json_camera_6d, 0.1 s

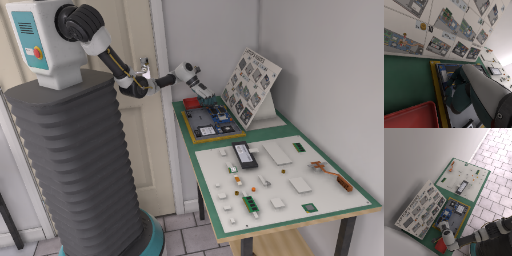R 81 -99 1548, 9 88 47, 87 16 -46, 0, tips 16 37 102, 19 55 104, 6 43 69, -10 40 62, -22 40 56. Base. Camera 642, -7 -89 -46
{"arm": {"position": [0.081, -0.099, 1.548], "rotation": [0.480, -0.455, 0.750, 0.873, 0.159, -0.462], "gripper": 0.000, "thumb": [0.016, 0.037, 0.102], "index": [0.019, 0.055, 0.104], "middle": [0.006, 0.043, 0.069], "ring": [-0.010, 0.040, 0.062], "little": [-0.022, 0.040, 0.056]}, "base": [0.000, 0.000, 0.000]}

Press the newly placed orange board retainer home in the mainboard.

{"arm": {"position": [0.077, -0.079, 1.555], "rotation": [0.481, -0.437, 0.760, 0.874, 0.170, -0.456], "gripper": 0.000, "thumb": [0.017, 0.037, 0.105], "index": [0.018, 0.055, 0.107], "middle": [0.006, 0.043, 0.070], "ring": [-0.010, 0.040, 0.061], "little": [-0.021, 0.040, 0.056]}, "base": [0.000, 0.000, 0.000]}
